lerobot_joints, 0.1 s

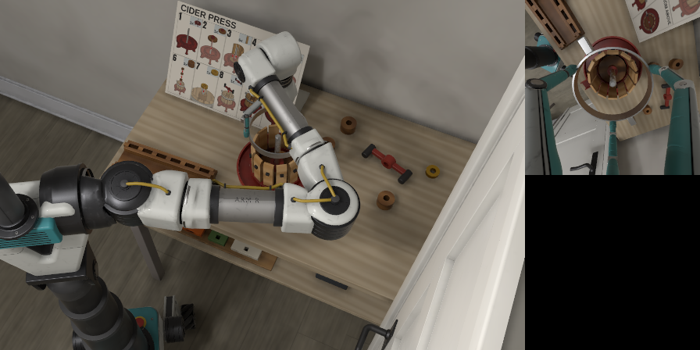R joints 102 105 -95 129 91 -97 112, 314 -538 272, 0 0 -100, 3 -100 0, 148, tips 0 -80 200, 69 41 201, -69 41 200. Torso joints 511. Base. Camera -576 -401 1595, 50 -5 -87, -12 -99 -1
{"j1.pos": 101.5, "j2.pos": 105.4, "j3.pos": -94.9, "j4.pos": 129.1, "j5.pos": 91.1, "j6.pos": -96.9, "j7.pos": 111.9, "grip.pos": 85, "thumb_x.pos": 0.0, "thumb_y.pos": -79.7, "thumb_z.pos": 199.9, "index_x.pos": 69.5, "index_y.pos": 41.1, "index_z.pos": 200.7, "middle_x.pos": -69.5, "middle_y.pos": 41.4, "middle_z.pos": 200.4, "t1.pos": 511.0, "forward.pos": 0.0, "left.pos": 0.0, "turn_left.pos": 0.0}

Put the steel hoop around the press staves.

{"j1.pos": 100.2, "j2.pos": 105.6, "j3.pos": -96.5, "j4.pos": 129.4, "j5.pos": 89.4, "j6.pos": -94.6, "j7.pos": 111.8, "grip.pos": 76, "thumb_x.pos": 0.0, "thumb_y.pos": -39.2, "thumb_z.pos": 201.9, "index_x.pos": 16.0, "index_y.pos": 9.4, "index_z.pos": 199.8, "middle_x.pos": -14.9, "middle_y.pos": 7.8, "middle_z.pos": 198.5, "t1.pos": 511.1, "forward.pos": -0.1, "left.pos": 0.0, "turn_left.pos": 0.0}
